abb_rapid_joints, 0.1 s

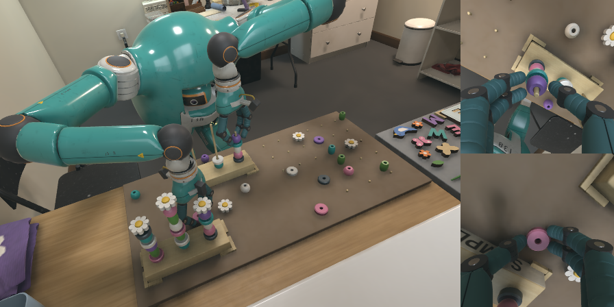R joints 108 80 -75 116 94 -83 -55, 479 -236 28, -1 0 -100, -43 90 0, 25, tips 0 -22 145, 12 20 146, -12 20 146. L joints 140 39 -83 108 -71 83 25, 394 -49 129, 0 0 -100, 30 -95 0, 27, tips 0 23 146, 12 -22 147, -12 -21 147. Torso joints 311. Base. Camera 909 -345 581, -67 35 -65, 55 83 -12
T_ROB_R: MoveAbsJ [108.0,80.1,-75.3,115.7,93.6,-82.8,-55.0], vmax, fine, tool0;
T_ROB_R: g_MoveTo 24.8;
T_ROB_R: Set_thumb [0.0,-21.6,145.2];
T_ROB_R: Set_index [11.5,20.0,146.4];
T_ROB_R: Set_middle [-11.5,20.5,146.3];
T_ROB_L: MoveAbsJ [140.0,38.8,-83.3,107.6,-70.9,82.8,24.7], vmax, fine, tool0;
T_ROB_L: g_MoveTo 27.2;
T_ROB_L: Set_thumb [0.0,22.9,145.8];
T_ROB_L: Set_index [11.5,-22.1,146.7];
T_ROB_L: Set_middle [-11.5,-20.8,146.5];
Set_torso [311.1];
Set_base [0.0,0.0,0.0];

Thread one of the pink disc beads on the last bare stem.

T_ROB_R: MoveAbsJ [108.2,80.2,-75.0,115.6,94.2,-83.1,-55.2], vmax, fine, tool0;
T_ROB_R: g_MoveTo 9.8;
T_ROB_R: Set_thumb [0.0,-16.7,144.2];
T_ROB_R: Set_index [11.5,17.1,145.6];
T_ROB_R: Set_middle [-11.5,17.3,145.6];
T_ROB_L: MoveAbsJ [140.8,39.3,-82.4,106.8,-69.7,84.0,24.0], vmax, fine, tool0;
T_ROB_L: g_MoveTo 27.8;
T_ROB_L: Set_thumb [0.0,22.8,145.8];
T_ROB_L: Set_index [11.5,-21.5,146.7];
T_ROB_L: Set_middle [-11.5,-21.8,146.5];
Set_base [-0.1,0.2,0.0];
